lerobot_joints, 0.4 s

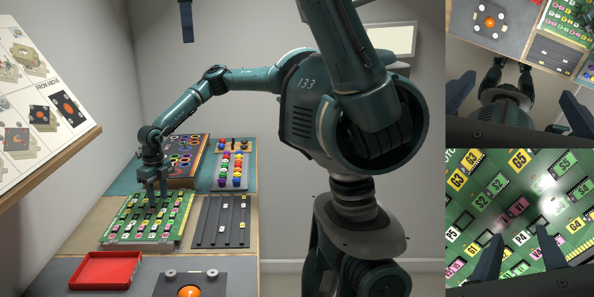R joints 88 46 -114 85 -89 64 -101, 502 -284 929, 1 1 -100, -64 -77 -1, 43. L joints 157 4 -117 69 -23 103 -125, 353 0 1438, 0 0 -100, 0 -100 0, 110. Torso joints 506. Base. Camera 339 830 1482, -5 -94 -34, -100 7 -7
{"right_j1.pos": 87.9, "right_j2.pos": 46.3, "right_j3.pos": -113.6, "right_j4.pos": 85.2, "right_j5.pos": -89.4, "right_j6.pos": 64.2, "right_j7.pos": -101.5, "right_grip.pos": 39, "left_j1.pos": 156.5, "left_j2.pos": 4.0, "left_j3.pos": -116.9, "left_j4.pos": 68.5, "left_j5.pos": -23.2, "left_j6.pos": 102.7, "left_j7.pos": -124.7, "left_grip.pos": 100, "t1.pos": 506.0, "forward.pos": 0.0, "left.pos": 0.0, "turn_left.pos": 0.0}

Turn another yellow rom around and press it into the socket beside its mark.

{"right_j1.pos": 89.5, "right_j2.pos": 51.2, "right_j3.pos": -116.6, "right_j4.pos": 105.7, "right_j5.pos": -97.7, "right_j6.pos": 63.8, "right_j7.pos": -36.9, "right_grip.pos": 39, "left_j1.pos": 156.5, "left_j2.pos": 4.0, "left_j3.pos": -116.9, "left_j4.pos": 68.5, "left_j5.pos": -23.2, "left_j6.pos": 102.7, "left_j7.pos": -124.6, "left_grip.pos": 100, "t1.pos": 505.8, "forward.pos": 0.0, "left.pos": 0.0, "turn_left.pos": 0.0}
